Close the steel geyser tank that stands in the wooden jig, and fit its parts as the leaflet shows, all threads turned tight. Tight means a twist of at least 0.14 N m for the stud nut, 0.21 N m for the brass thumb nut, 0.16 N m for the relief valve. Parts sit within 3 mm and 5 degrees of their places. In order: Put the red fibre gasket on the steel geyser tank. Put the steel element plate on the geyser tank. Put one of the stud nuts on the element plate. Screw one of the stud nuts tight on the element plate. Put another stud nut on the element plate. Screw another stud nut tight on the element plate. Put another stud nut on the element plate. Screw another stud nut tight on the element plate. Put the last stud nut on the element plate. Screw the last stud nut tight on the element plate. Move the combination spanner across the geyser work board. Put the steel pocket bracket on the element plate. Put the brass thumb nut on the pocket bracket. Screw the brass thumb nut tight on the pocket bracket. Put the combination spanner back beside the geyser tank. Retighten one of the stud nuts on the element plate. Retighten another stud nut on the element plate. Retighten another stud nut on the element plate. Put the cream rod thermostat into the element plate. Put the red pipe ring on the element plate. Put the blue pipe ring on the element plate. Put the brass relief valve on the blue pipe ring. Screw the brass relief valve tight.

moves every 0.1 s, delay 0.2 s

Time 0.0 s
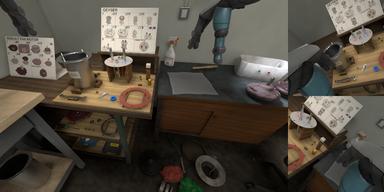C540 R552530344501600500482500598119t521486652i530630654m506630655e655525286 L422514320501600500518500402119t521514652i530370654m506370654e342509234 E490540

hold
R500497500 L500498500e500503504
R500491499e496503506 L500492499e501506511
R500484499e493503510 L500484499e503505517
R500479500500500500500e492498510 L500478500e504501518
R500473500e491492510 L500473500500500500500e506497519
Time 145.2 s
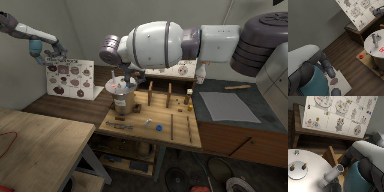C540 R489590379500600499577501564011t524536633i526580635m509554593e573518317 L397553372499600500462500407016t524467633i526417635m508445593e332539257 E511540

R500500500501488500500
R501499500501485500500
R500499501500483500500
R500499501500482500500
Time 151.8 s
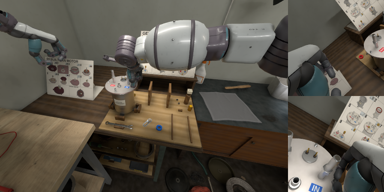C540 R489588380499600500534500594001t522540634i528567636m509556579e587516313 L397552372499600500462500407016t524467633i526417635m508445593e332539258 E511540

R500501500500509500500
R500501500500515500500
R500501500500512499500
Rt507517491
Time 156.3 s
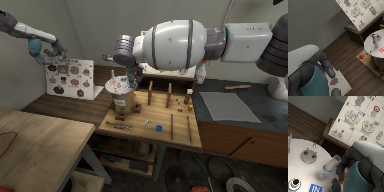C540 R490588380500600500532500595011t524536634i526580636m508554593e587516313 L397552372499600500462500407016t524467633i526417635m508445593e332539257 E511540

R500500500500481500500
R500500501500481500500
R500500501500481501500
R500500501500482501500
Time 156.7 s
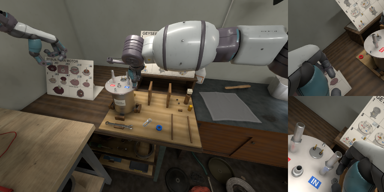C540 R489588380501600500501500600011t524536634i526580636m508554593e596518310 L397552372499600500462500407016t524467633i526417635m508445593e332539257 E511540

R500500501500483501500
R500500501500485500500
R500500500500486500500
R500500500500489501500
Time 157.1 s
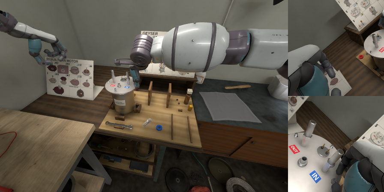C540 R489588381500600500478500598011t524536634i526580636m508554593e600520309 L397552372499600500462500407016t524467633i526417635m508445593e332539257 E511540

R500500501500491501500
hold
hold
R500500500
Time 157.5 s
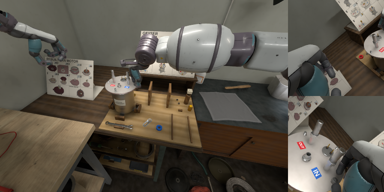C540 R489588381500600500463500593011t524536634i526580636m508554593e603521307 L397552372499600500462500407016t524467633i526417635m508445593e332539257 E511540

hold
Ri500498500
R499501500500499500500t500504500i500495500
R497503500499499500500i501495500
Ri501495500
Rt500503500i501495500
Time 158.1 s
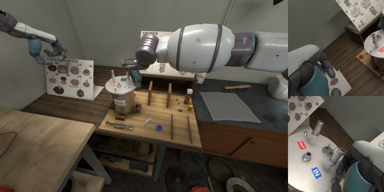C540 R489588381500600500463500593009t524537634i526578636m508554593e604522307 L397552372499600500462500407016t524467633i526417635m508445593e332539257 E511540

Rt500498500i500495500
Ri500495500
Ri500495500
Ri501495500
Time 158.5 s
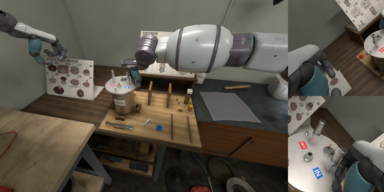C540 R489589381500600499462500593004t524539634i527572636m508554593e603522308 L397552372499600500462500407016t524467633i526417635m508445593e332539257 E511540

Rt501508497i501495497m500500499
Rt502514494i502491493m500500496
Rt502517493i502488491
Rt502514494i503488492m500500496
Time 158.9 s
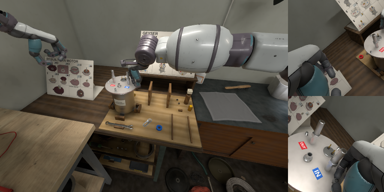C540 R489589381500600499462501593002t524539633i528568635m508554592e603522308 L397553372499600500462500407016t524467633i526417635m508445593e332539257 E511540

Rt502516494i503486492m500500496
Rt502513495i502488494m500500496
Ri499488493m500500496
Rt503515493i502486491m500500496
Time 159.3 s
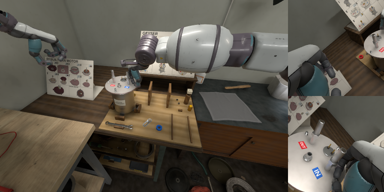C540 R488589381500600499462500593001t524540633i529568636m508554586e603522308 L397552372499600500462500407016t524467633i526417635m508445593e332539257 E511540

R500501501500501500500t503516492i503485491m500500496
R500501501500507500500m500500496
R501501500500513500500m500501497
R501501500500517500500e491492503
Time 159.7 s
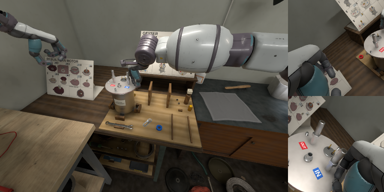C540 R488589381500600499464500593001t523540633i528568636m508554581e603522308 L397552372499600500462500407016t524467633i526417635m508445593e332539258 E511540

R501501500500517500500
R501501500500517499500
R501501500500517499500
R501501500500517499500
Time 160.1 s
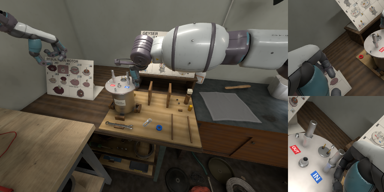C540 R489589380499600500486500599001t522540633i528568636m508555579e599519309 L397552372499600500462500407016t524467633i526417635m508445593e332539258 E511540

R500501500500517500500
R500501500500517500500
R500501499500517499500t506517492
R500501499500517499500
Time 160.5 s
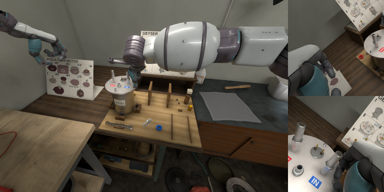C540 R489589380499600500508500600000t521540633i529567635m508555579e594518311 L397552372499600500462500407016t524467633i526417635m508445593e332539258 E511540

R499501499500517499500
R499502499500517500500
R499502500500517500500
R500500501500497500500
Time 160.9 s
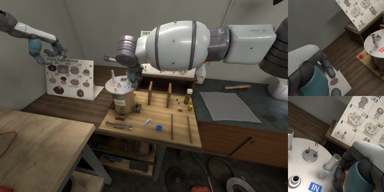C540 R490589380499600500532500595000t521541633i529567635m508555579e588517313 L397552372499600500462500407016t524467633i526417635m508445593e332539258 E511540

R499500501
hold
hold
Rt507517491i502487492
